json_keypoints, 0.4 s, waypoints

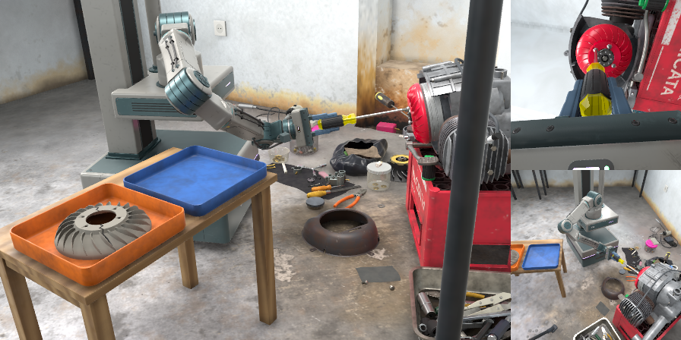R 558 -52 395, 98 13 17, 20 -17 -97, 31. Base. Camera 746 -1589 952, -25 87 -42, 97 25 -6
{"arm": {"points": [440.9, -67.7, 374.0, 553.1, -48.0, 419.5, 563.0, -56.7, 370.4]}, "base": [0.0, 0.0, 0.000]}

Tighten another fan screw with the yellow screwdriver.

{"arm": {"points": [441.4, -70.2, 376.1, 556.8, -67.5, 414.7, 559.5, -41.4, 383.1]}, "base": [-0.1, 0.0, -0.001]}
